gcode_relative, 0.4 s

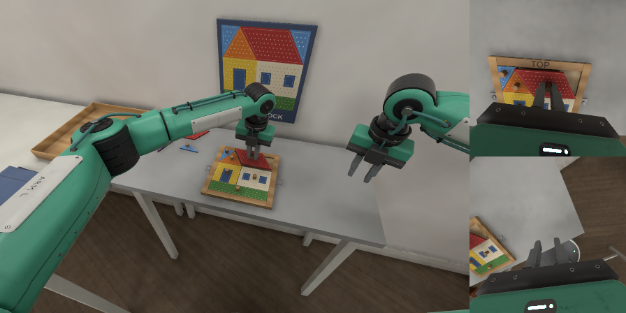R 456 -338 143, 0 0 -100, -60 -80 0, 27. L 636 -99 43, 0 1 -100, -41 -91 -1, 12. Base. Camera 136 -7 556, 70 -4 -72, -6 -100 0

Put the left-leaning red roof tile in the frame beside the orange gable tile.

T2 G91 G1 X-0.3 Y0.5 Z-10.4 A0.0 B0.0 C0.0 S0.3
